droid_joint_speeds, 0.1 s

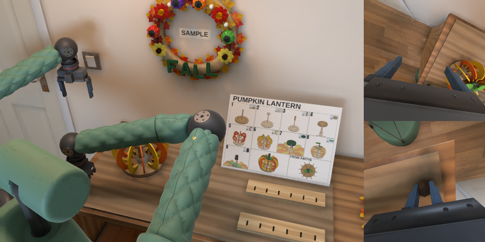R joints 104 -10 -99 109 100 -75 -80, 405 344 36, 0 0 -100, -29 96 0, 25. L joints 118 78 -96 106 101 -109 54, 639 574 265, 0 0 -100, 42 -91 0, 110. Torso joints 517. Camera -173 -580 1022, 66 49 -57, 57 -82 -5

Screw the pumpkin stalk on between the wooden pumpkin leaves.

[-0.01, 0.00, 0.00, -0.02, 0.03, -0.02, -0.02, 1.00, 0.00, 0.00, 0.00, 0.00, 0.00, 0.00, 0.00, 0.00, 0.000]
